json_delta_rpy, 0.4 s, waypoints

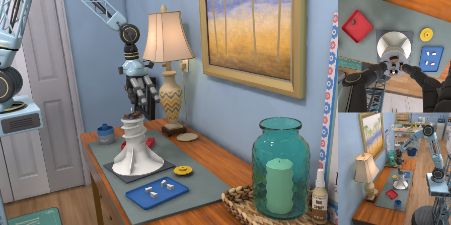R 553 -222 1075, 0 0 -100, 8 -100 0, 36, tips 0 -31 176, 30 125 157, 0 28 178, -30 125 157. Camera -22 -1596 1414, 45 85 -26, 87 -49 -8

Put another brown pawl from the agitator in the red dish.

{"arm": {"position": {"x": 0.3, "y": 1.1, "z": -38.9}, "grip": 0.23, "thumb": {"thumb_x": 0.0, "thumb_y": 1.0, "thumb_z": 0.0}, "index": {"index_x": 0.0, "index_y": 0.6, "index_z": 0.1}, "middle": {"middle_x": 0.0, "middle_y": -0.8, "middle_z": 0.0}, "ring": {"ring_x": 0.0, "ring_y": -0.4, "ring_z": 0.5}}}
